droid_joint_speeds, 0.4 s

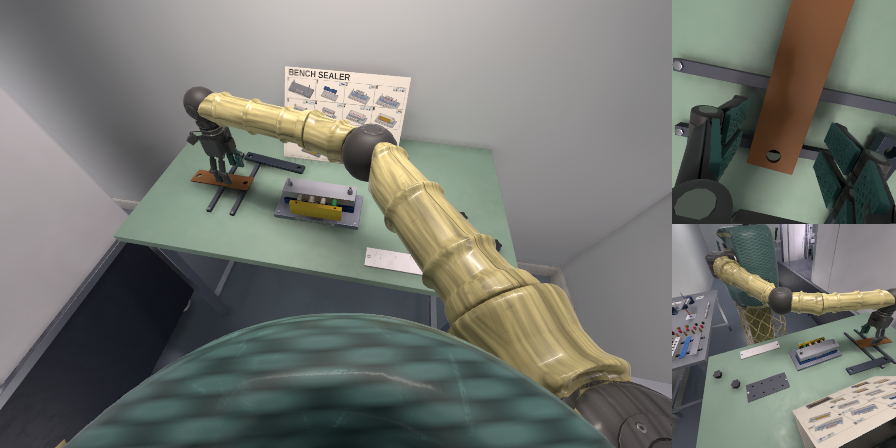R joints 81 -10 93 53 -99 -89 -8, 817 311 69, -1 -1 -100, 94 -33 -1, 74. Torso joints 717. Base. Head -3 54. Camera 124 -3 696, 59 -3 -81, -5 -100 0

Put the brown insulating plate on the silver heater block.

[-0.01, -0.02, -0.02, -0.04, 0.00, 0.02, -0.01, 0.34, 0.000, 0.000, 0.000, 0.000, 0.00, 0.00]
